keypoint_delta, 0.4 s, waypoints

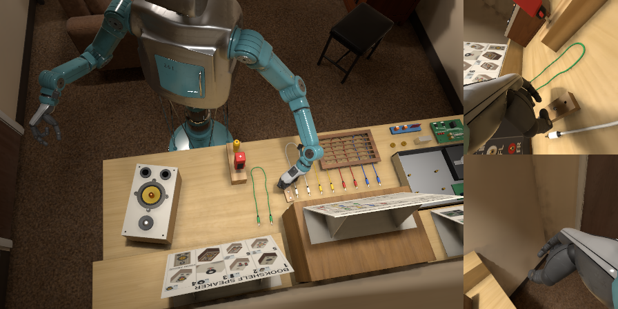R -644 1110 509, 36 64 -68, -88 0 -48, 20, tips 15 22 124, 16 71 125, 6 43 74. L 314 1387 424, 13 96 -23, 87 0 49, 9, tips 18 -29 106, 18 -64 108, 6 -44 74. Base. Camera 2238, 4 92 38, 100 -4 0

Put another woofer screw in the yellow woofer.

R500500500504500502496500498t500500500i500500500m500500500 L500534500495501500503501505t500500500i500500500m500501500 B500500500
